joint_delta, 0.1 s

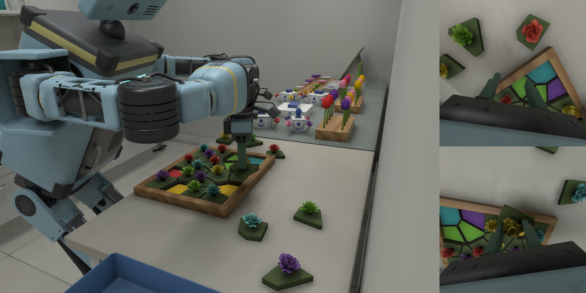R joints 119 26 -89 100 88 -90 67, 498 -86 101, 1 0 -100, 12 -99 0, 40. L joints 111 41 -84 110 -95 93 91, 476 173 80, -1 0 -100, 39 -92 -1, 53. Torso joints 365. Base. Camera 605 -857 432, -20 92 -35, 98 20 -4

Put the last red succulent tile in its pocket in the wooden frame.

R499533499578503497435498 L506463504362493497484500 B500500500
